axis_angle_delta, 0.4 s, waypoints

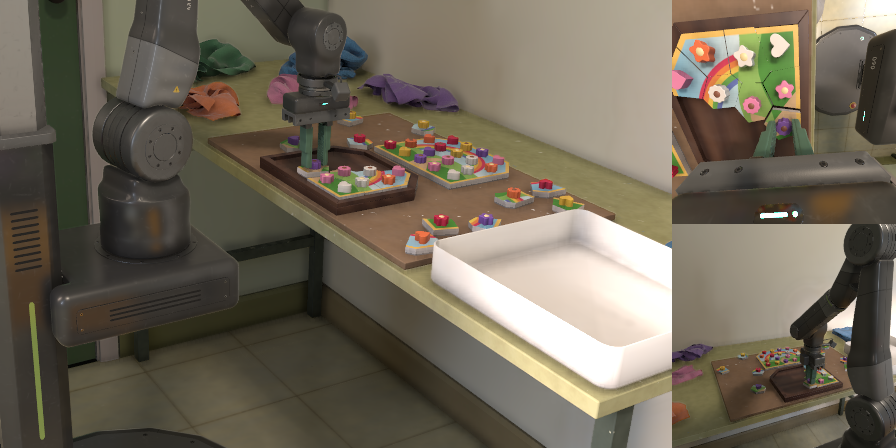R 382 1 63, 0 -1 -100, -100 0 0, 22. Base. Camera -519 -1417 632, 52 77 -38, 84 -54 4

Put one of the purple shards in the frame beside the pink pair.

position: -0.1 -0.2 -0.8; gripper: 3.2
base: 0.0 0.0 0.0
